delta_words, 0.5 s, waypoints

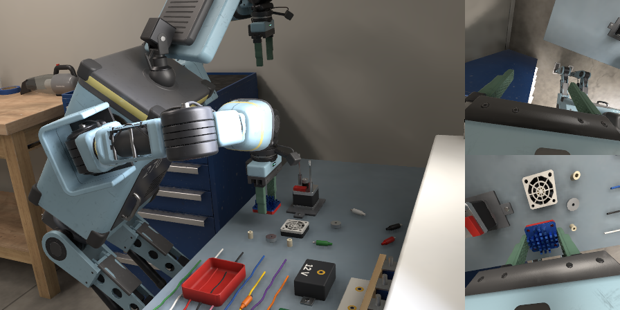R 41 537 1158, -1 100 0, -43 0 -90, 55. L 84 257 1657, 0 100 0, -33 0 -94, 110. Base. Camera 599, -3 33 94, 100 9 0

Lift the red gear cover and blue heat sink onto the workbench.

R left 2 down 47 near 2 tipaway 0 close 6 L right 0 B500500500
